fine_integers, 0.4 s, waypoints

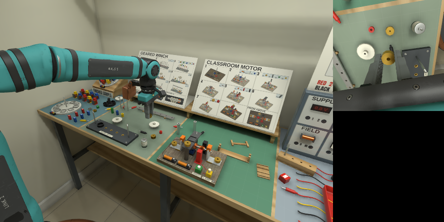R 577 -234 124, 0 1 -100, -98 21 0, 23. Camera -124 -495 558, 85 21 -49, 25 -97 1
57747,-23384,12433,-19712,24363,37,2318

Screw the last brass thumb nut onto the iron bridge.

54395,-39924,12571,-24989,18993,19,24
